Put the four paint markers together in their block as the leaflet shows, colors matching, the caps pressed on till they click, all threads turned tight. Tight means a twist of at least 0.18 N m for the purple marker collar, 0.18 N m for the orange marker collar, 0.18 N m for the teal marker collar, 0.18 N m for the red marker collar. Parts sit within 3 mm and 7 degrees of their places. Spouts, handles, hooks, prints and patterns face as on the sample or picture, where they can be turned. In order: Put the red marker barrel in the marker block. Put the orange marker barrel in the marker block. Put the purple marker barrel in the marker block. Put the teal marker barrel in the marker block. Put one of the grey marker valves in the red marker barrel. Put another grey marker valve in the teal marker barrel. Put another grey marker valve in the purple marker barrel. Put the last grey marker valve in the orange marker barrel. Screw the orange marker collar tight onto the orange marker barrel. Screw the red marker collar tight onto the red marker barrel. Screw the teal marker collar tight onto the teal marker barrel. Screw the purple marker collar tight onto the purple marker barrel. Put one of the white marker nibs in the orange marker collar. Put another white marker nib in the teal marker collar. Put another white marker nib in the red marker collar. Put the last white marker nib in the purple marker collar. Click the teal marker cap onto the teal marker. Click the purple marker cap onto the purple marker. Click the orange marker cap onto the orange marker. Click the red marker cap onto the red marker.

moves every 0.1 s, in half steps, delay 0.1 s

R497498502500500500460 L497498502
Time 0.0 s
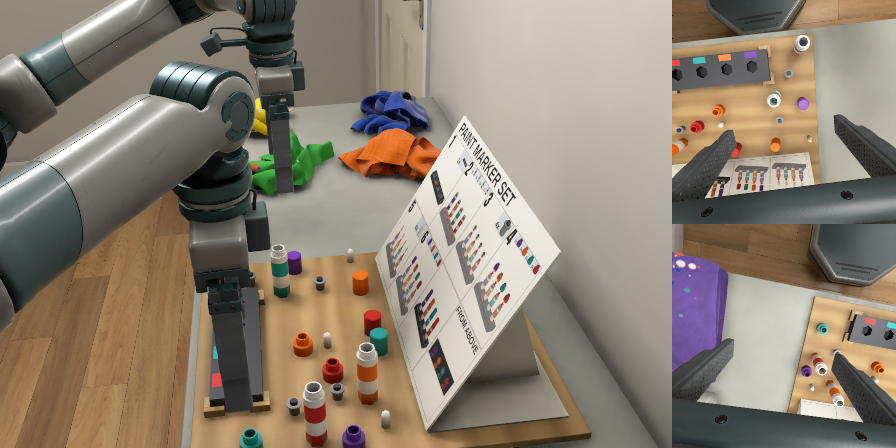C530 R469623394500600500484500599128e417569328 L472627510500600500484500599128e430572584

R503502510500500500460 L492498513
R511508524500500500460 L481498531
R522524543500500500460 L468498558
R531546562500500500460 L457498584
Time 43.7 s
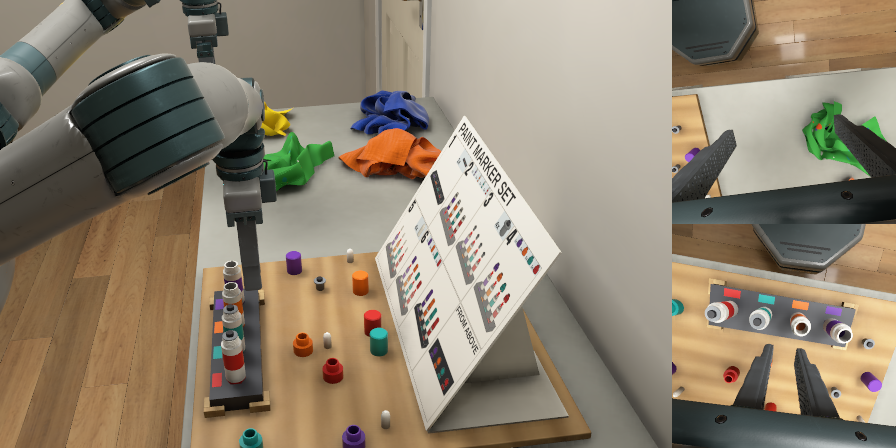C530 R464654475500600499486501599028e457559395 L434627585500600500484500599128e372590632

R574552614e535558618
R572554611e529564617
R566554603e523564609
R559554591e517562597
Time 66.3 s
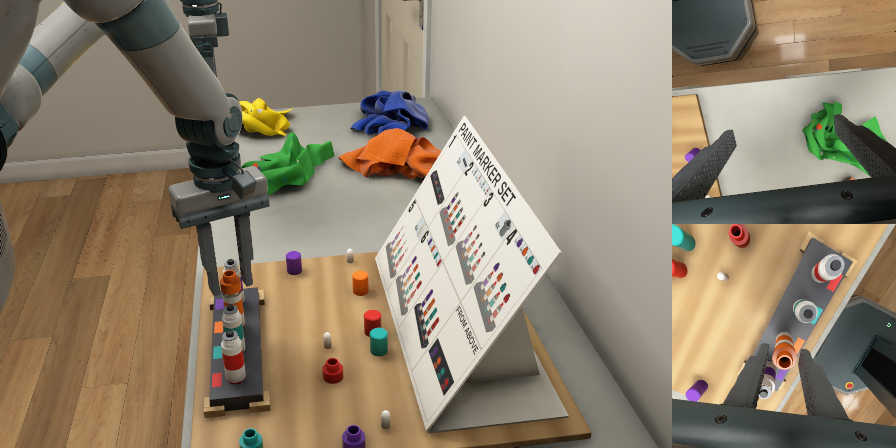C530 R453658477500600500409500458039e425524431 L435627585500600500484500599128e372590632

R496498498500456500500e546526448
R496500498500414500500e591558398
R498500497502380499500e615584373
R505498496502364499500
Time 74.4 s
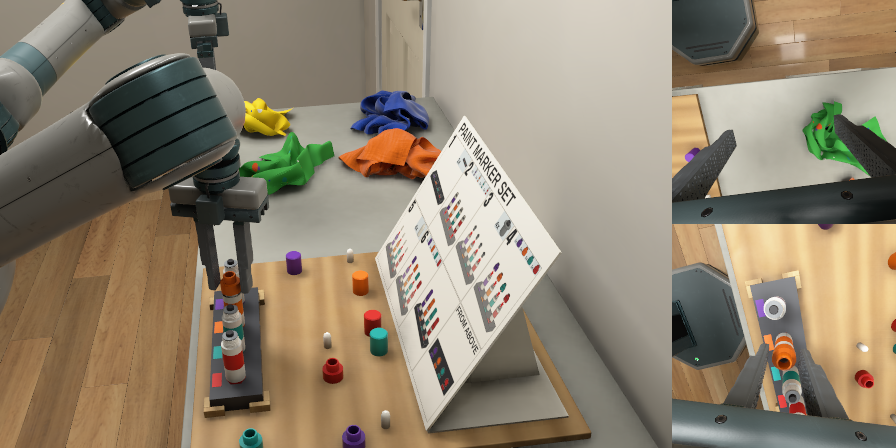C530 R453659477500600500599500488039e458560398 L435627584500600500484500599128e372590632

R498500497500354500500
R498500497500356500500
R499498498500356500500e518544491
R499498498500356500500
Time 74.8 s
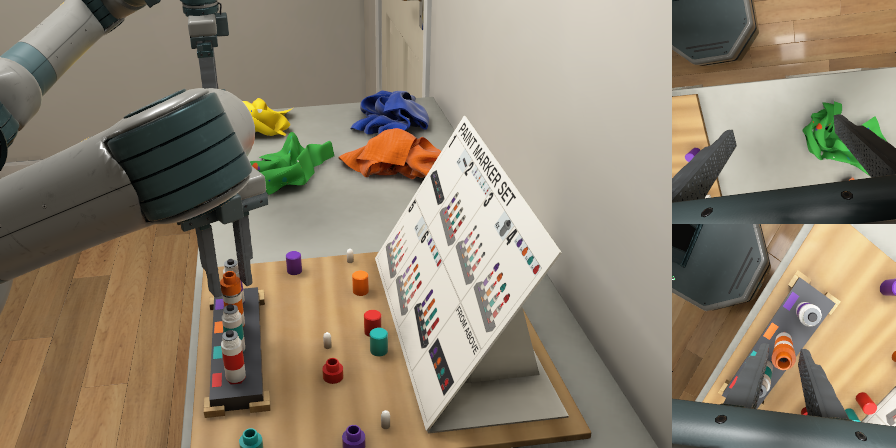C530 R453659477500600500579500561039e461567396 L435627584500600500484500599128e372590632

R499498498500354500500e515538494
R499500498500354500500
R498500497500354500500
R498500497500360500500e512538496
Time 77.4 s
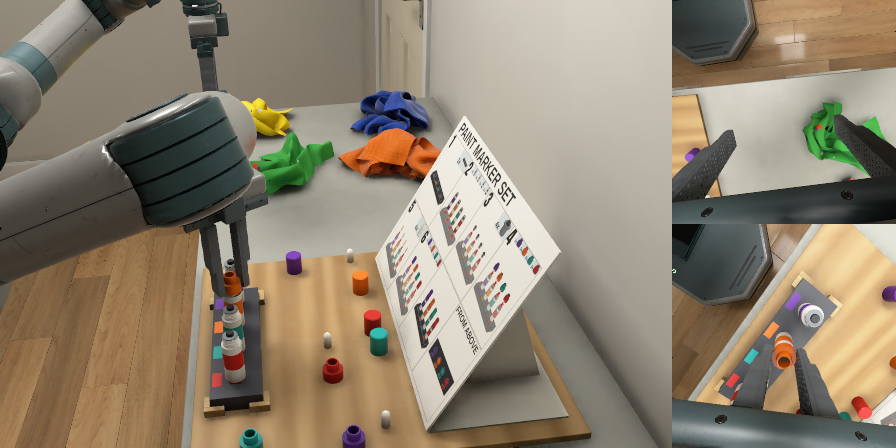C530 R453659477500600500586500550029e462568396 L435627584500600500484500599128e372590632

R499498498502646499500e479454513
R499498498502646499500
R498496497502646499500e477454517
R499496498502646499500
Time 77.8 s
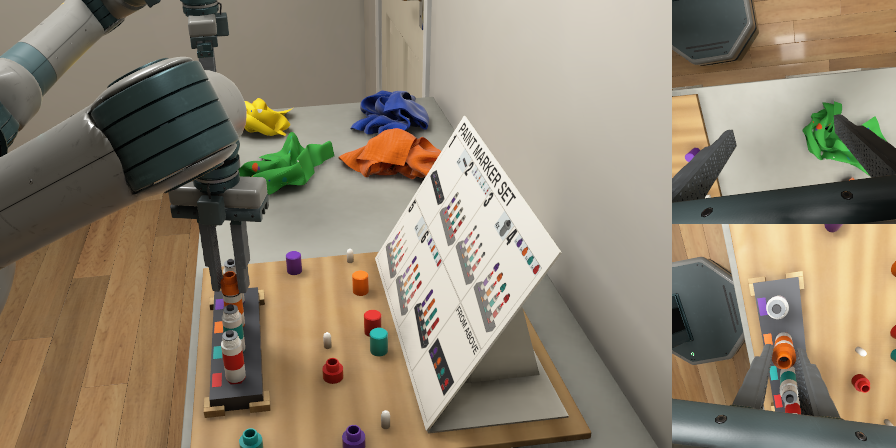C530 R453659477500600500597500474029e458561398 L435627584500600500484500599128e372590632

R499496498502646499500e474450522
R499496498500646500500
R499496498500646500500e469448528
R499498498502646499500
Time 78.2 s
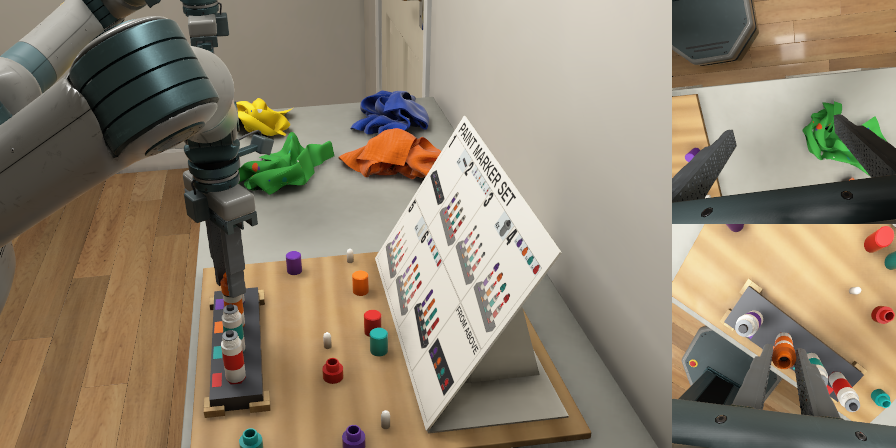C530 R453659477500600499550500414029e455553401 L435627584500600500484500599128e372590632

R499498498502646499500
R497498500502644499500e461446538
R499498498502644499500
R499496498502646499500
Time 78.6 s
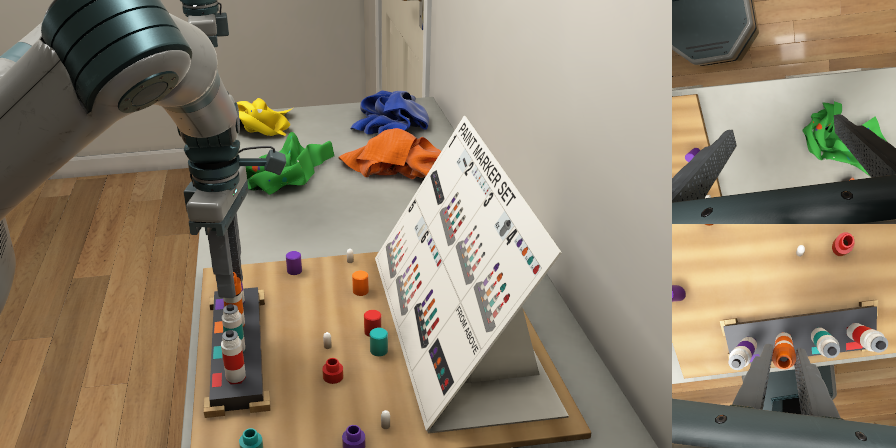C530 R453659477500600500465500406029e447542408 L435627584500600500484500599128e372590632

R499496498502642499500
R499498498500618500500
R499500498500588500510
R500500497500552500500
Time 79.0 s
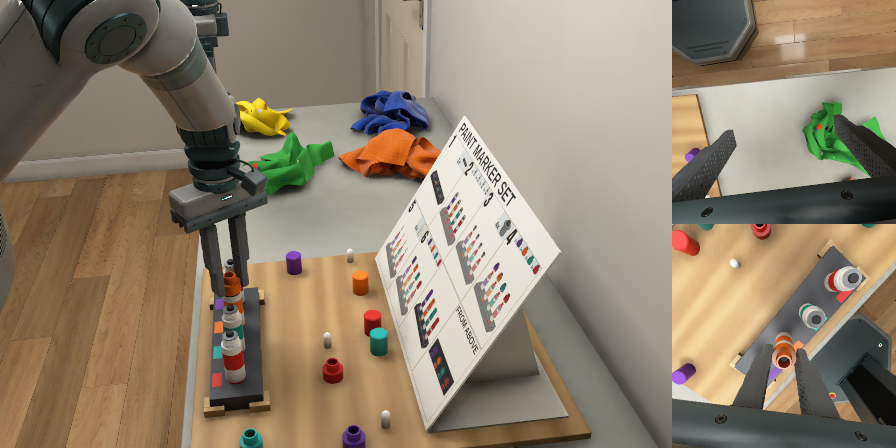C530 R453659477500600500417500444031e442536413 L434627585500600500484500599128e372590632

hold
hold
R498500497500496500500
R496500498500458500500
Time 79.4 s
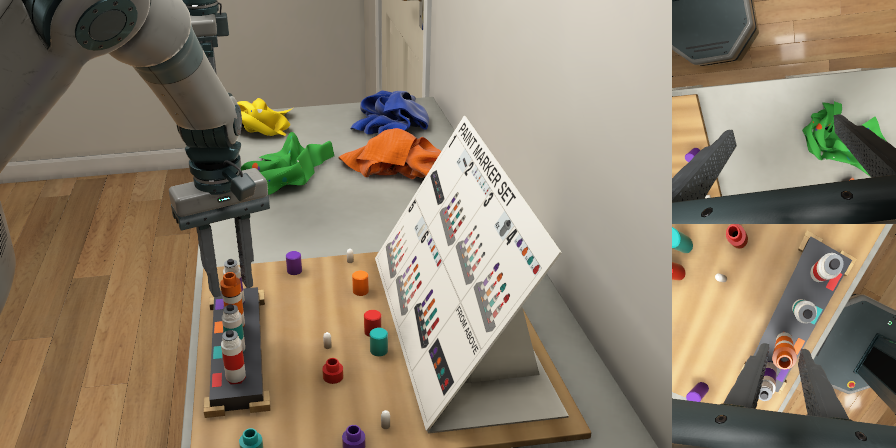C530 R453659477500600500409500458039e440534415 L435627584500600500484500599128e372590632

R496500498500414500500
R499500498500380500500
R500498497502364499500
R500498497502358499500e546556458
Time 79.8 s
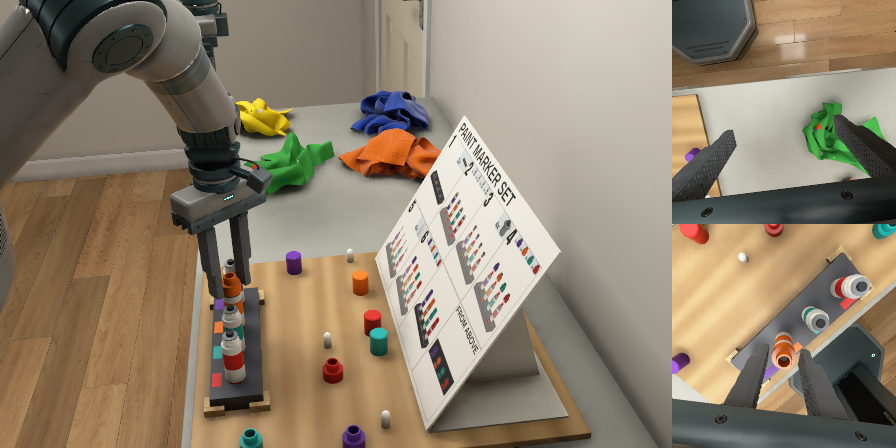C530 R453659477499600500435499424039e443538411 L435627584500600500484500599128e372590632

R499498498502356499500
R499498498500354500500
R499498498500354500500
R499500498500354500500e536558471
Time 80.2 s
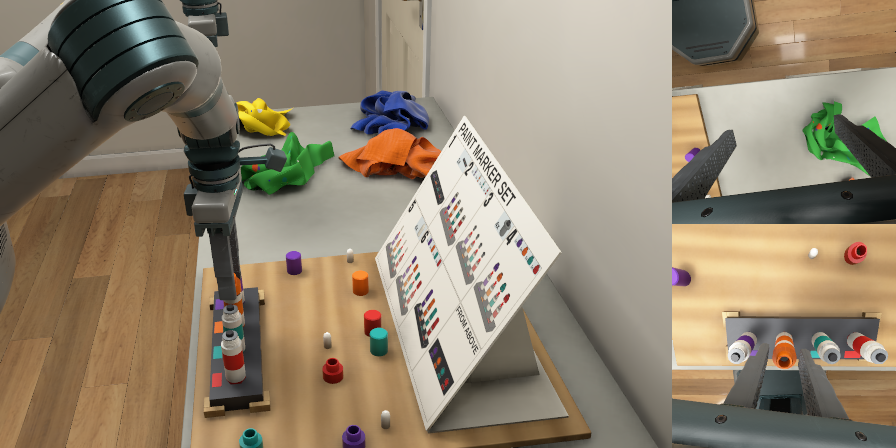C530 R453659477500600500507500400039e450546405 L434627584500600500484500599128e372590632

R499500498500356500500
R498500497500356500500
R499498498500356500500e529552479
R499498498500354500500
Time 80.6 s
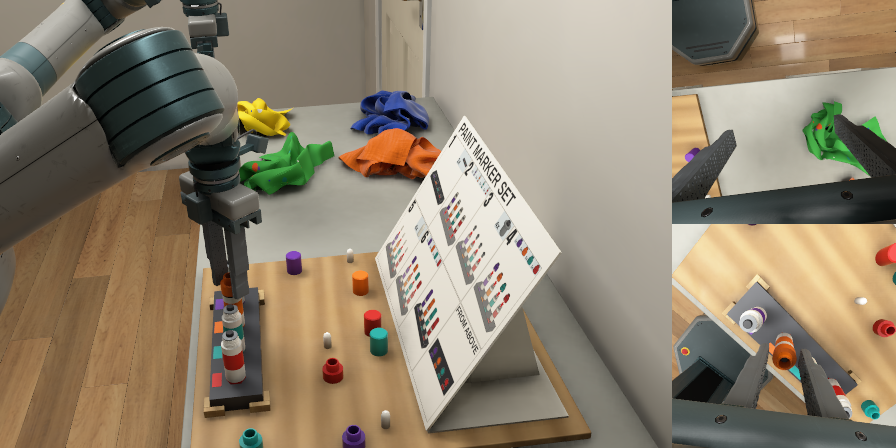C530 R453659477500600500582500442039e457557399 L435627584500600500484500599128e372590632

R499498498502354499500e524548482
R498498497500354500500
R498498497500354500500e521546487
R498500497500354500500
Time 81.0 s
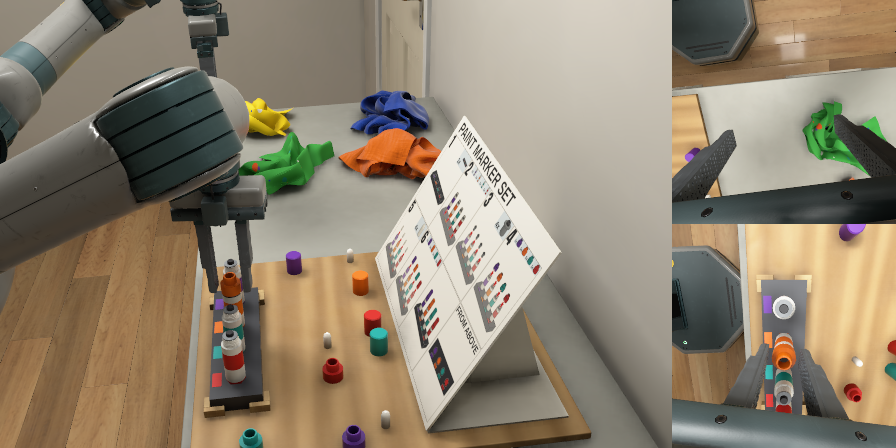C530 R453659477500600500599500517039e460564397 L435627584500600500484500599128e372590632

R499500498500354500500e518544491
R499500498500356500500
R499498498500356500500e515538494
R499498498500354500500
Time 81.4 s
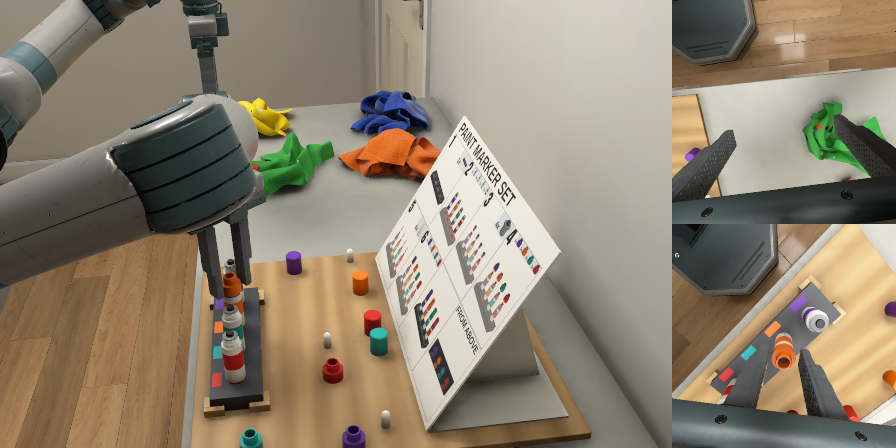C530 R453659477500600500558500581039e463571395 L435627584500600500484500599128e372590632

R499498498500354500500
R498500497500354500500e512538496
R499500498500360500500
R499498498500382500500
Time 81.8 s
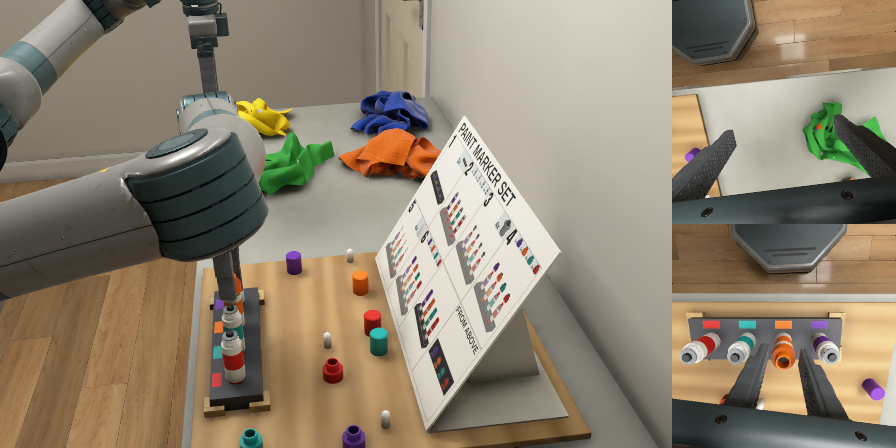C530 R453659477500600500493500600039e464575394 L435627584500600500484500599128e372590632

R499498498500412500500
R498498497500448500500
R498498497500474500500
hold
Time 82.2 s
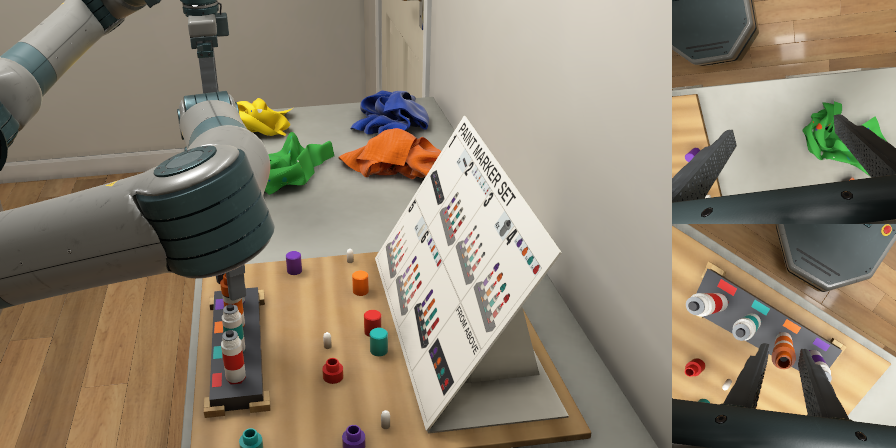C530 R453659477500600500448500585039e466579393 L435627584500600500484500599128e372590632

R499498498499496498461
hold
R499500498500500500500
hold
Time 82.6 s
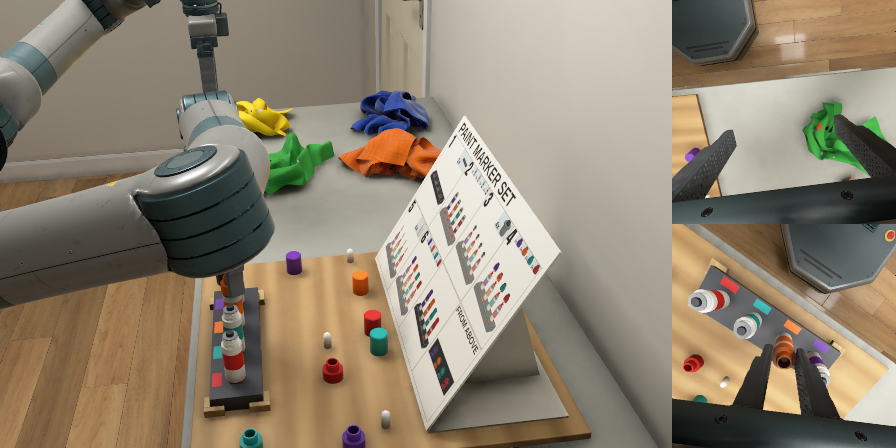C530 R453659477500600500446500584029e466579394 L434627585500600500484500599128e372590632

hold
hold
R499500498500544500500e497486502
R499500498499588498500
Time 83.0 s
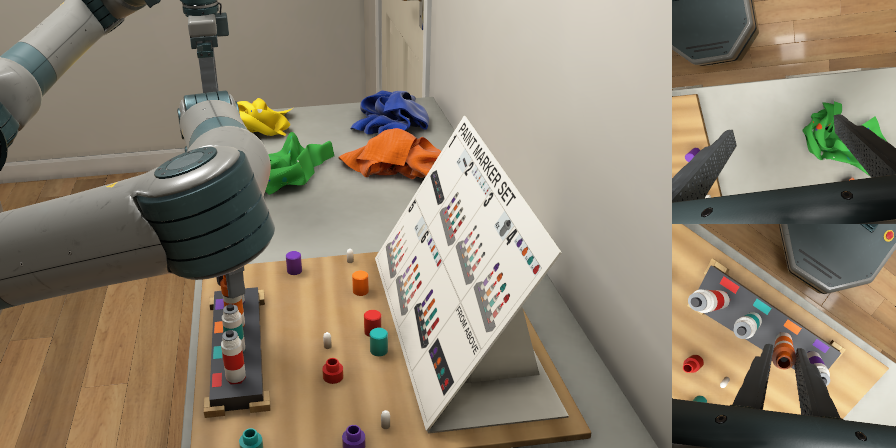C530 R453659477500600500447500585029e466580394 L435627584500600500484500599128e372590632

R499500498499624498500
R498500497499640498500e489466506
R498500497502644499500
R498498497502646499500e486462505
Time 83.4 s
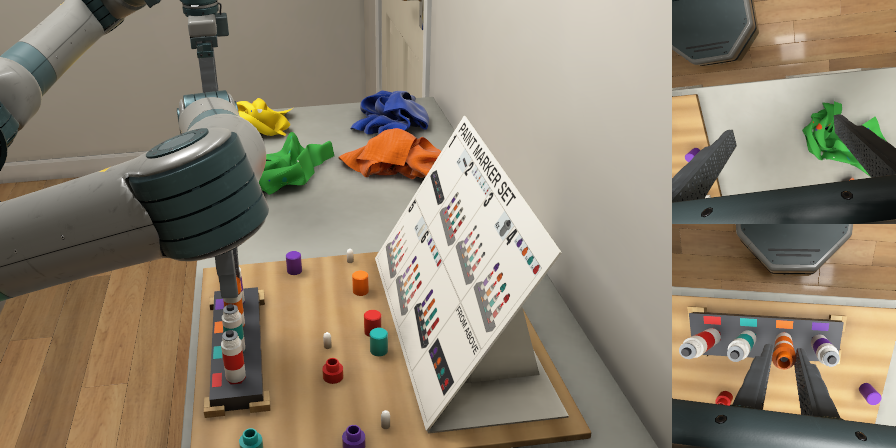C530 R453659477500600500507500600029e465575394 L434627585500600500484500599128e372590632

R498498497500646500500
R499498498500646500500e487462512
R499498498500646500500
R499498498500646500500e484458512
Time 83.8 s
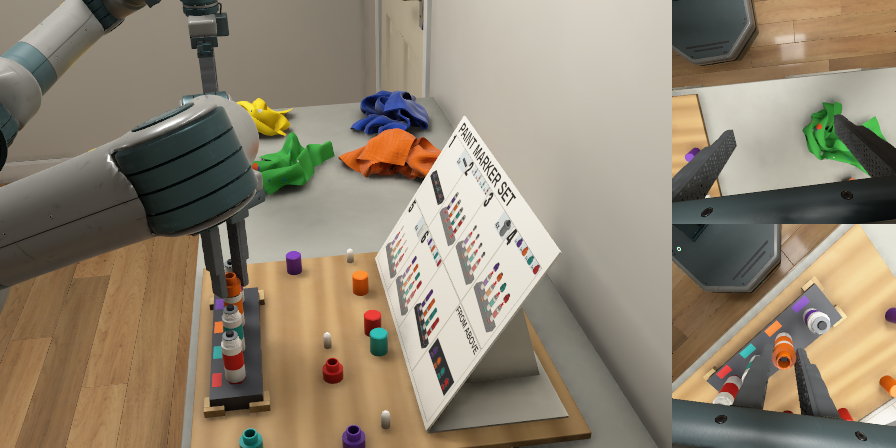C530 R453659477500600500581500558029e462568396 L435627584500600500484500599128e372590632

R499498498500648500500
R499498498500648500500
R498498497500648500500e479456515
R498498497500646500500
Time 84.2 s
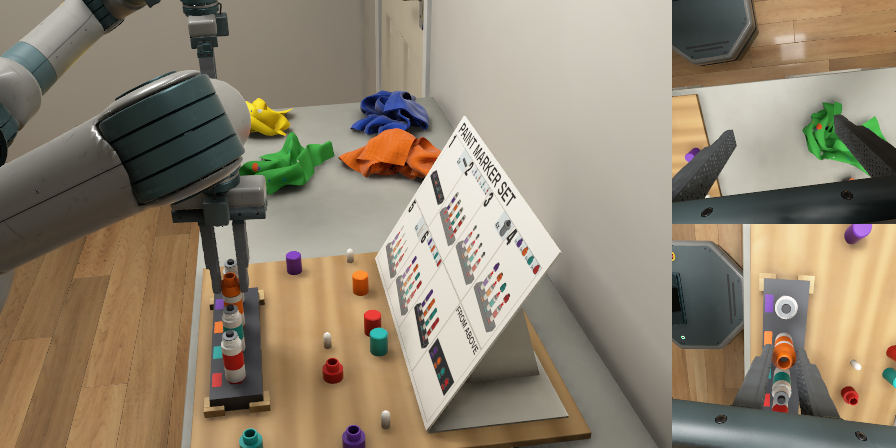C530 R453659477500600500598500483029e459562398 L435627584500600500484500599128e372590632

R498498497502646499500
R496498498500646500500e475452523
R497498500500646500500
R499496498500646500500
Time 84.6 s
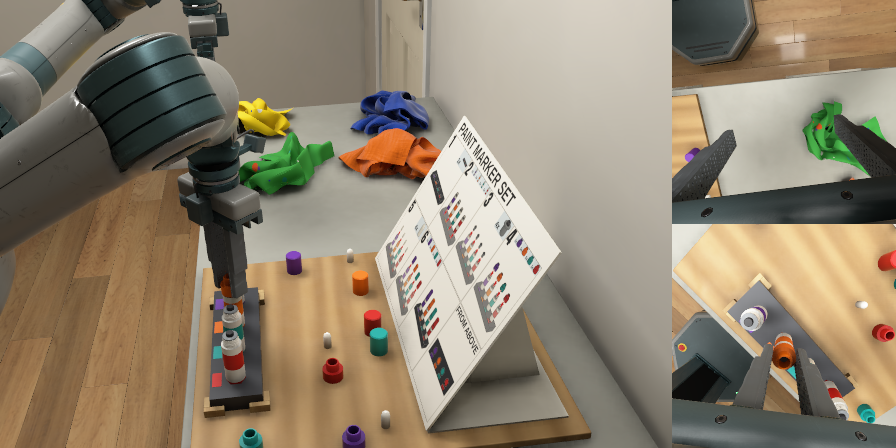C530 R453659477500600500565500424029e456556400 L435627584500600500484500599128e372590632

R499496498500646500500e468448531
R499496498502648499500
R499496498502648499500
R499498498502642499500
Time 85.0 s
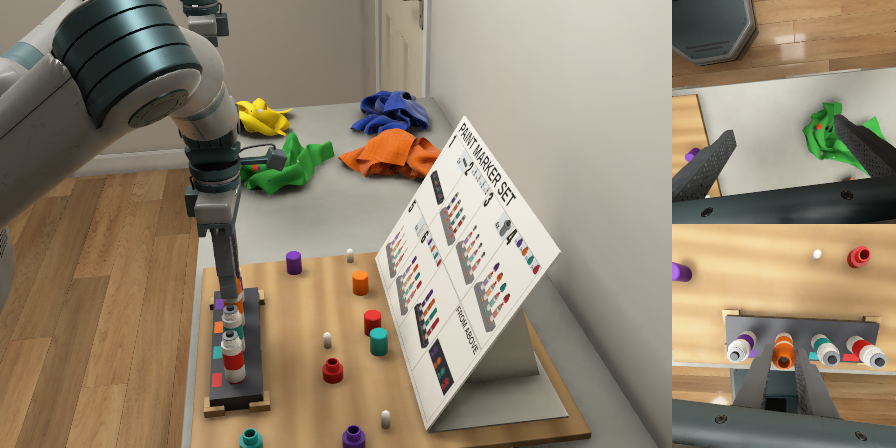C530 R453659477500600500492500400029e451547404 L435627584500600500484500599128e372590632

R499498498500618500500
R499500498500588500500
R499500498500554500500
hold
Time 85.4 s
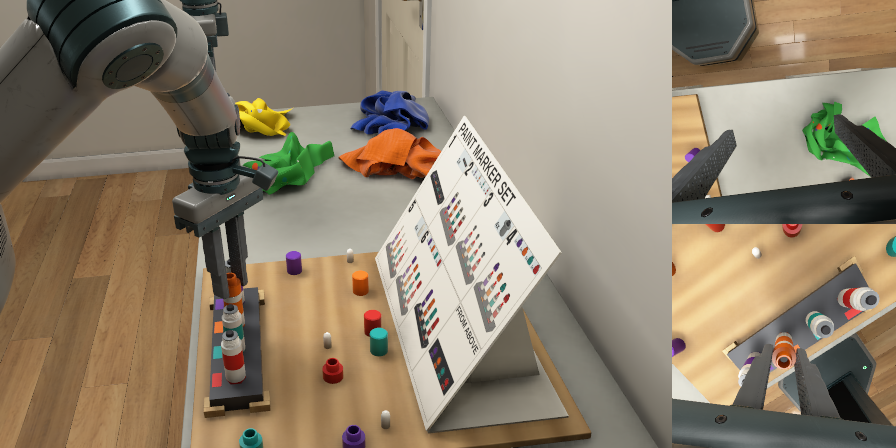C530 R453659477500600500437500422029e446540409 L434627584500600500484500599128e372590632

hold
hold
hold
R499500498500504500500
R499500498500510500500
